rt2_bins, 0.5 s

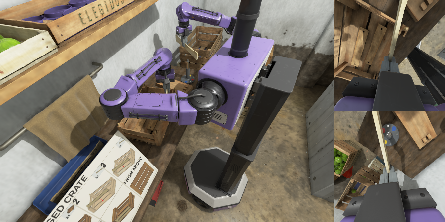R 508 -348 1082, -1 0 -100, 53 85 0, 6. L 365 63 1031, 2 -4 -100, -83 -55 0, 6. Base. Camera -93 597 1628, 45 -50 -74, -80 -59 -10

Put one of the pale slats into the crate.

0 128 128 128 128 128 128 255 110 158 115 128 127 90 255 128 128 128
